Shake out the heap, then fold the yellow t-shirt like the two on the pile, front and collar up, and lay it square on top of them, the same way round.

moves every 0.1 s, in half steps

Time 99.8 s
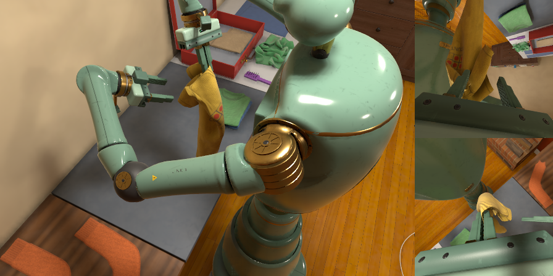C551 R502640424524591465417500444003e531611498 L474658426579549536467484593058e461652344

L516478526504516516495
L515480522504516516500
L513484519504516516500
L511484517504516518500
L509488514506516517497
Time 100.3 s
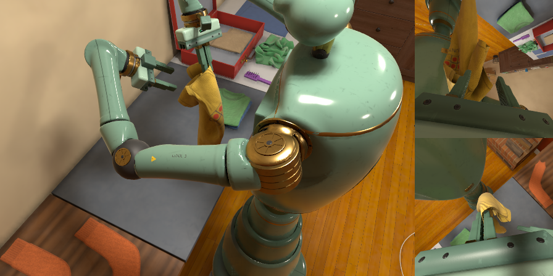C551 R502640424524591465417500444003e531611498 L477653432576560526485477596053e460644354

L508492510506516515500
L507494508504516516500
L508496504504518518500
L504498500504516516500
L502498499502510510500
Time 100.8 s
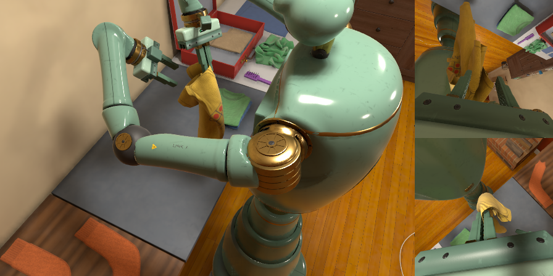C551 R502640424524591465417500444003e531611498 L479652434570569518503472596050e460639360

L502498499
hold
hold
hold
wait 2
L512508493
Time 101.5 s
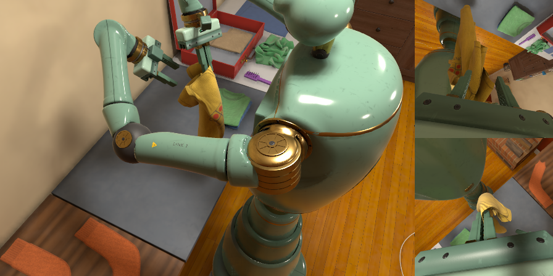C551 R502640424524591465417500444003e531611498 L479651434569571517505472596050e460639360

L526516488500500500497
L531520486
L529518485
L525516487
L524514489
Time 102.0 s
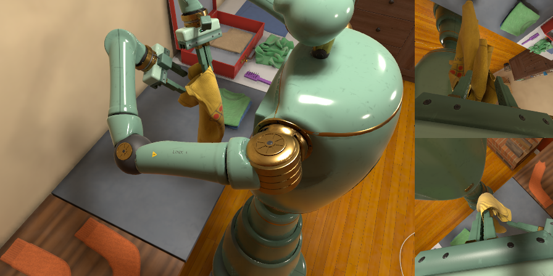C551 R502640424524591465417500444003e531611498 L486656431569571517505472596047e461645356

L520512490
L516510492
L511506496
L508504497
hold
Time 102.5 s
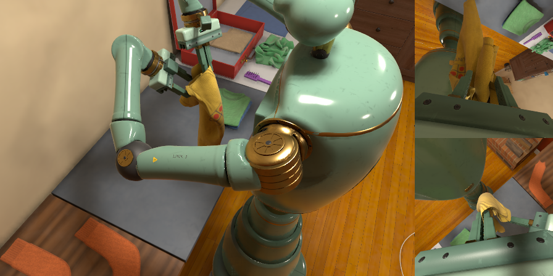C551 R502640424524591465417500444003e531611498 L489659429569571517505472596047e461648354

hold
L502498499502500499487
hold
hold
hold
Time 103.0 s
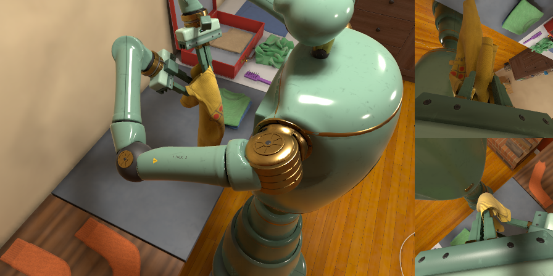C551 R502640424524591465417500444003e531611498 L489659429569570517505471596034e461648354

L500500500500500500489
hold
hold
L502498499500500500490
L502498499500500500490
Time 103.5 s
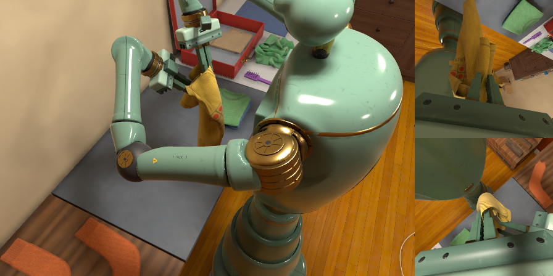C551 R502640424524591465417500444003e531611498 L489659429569570517505471596013e461648354

L502498499500500500497
hold
hold
hold
L502500499500500500495
L502500499500500500495
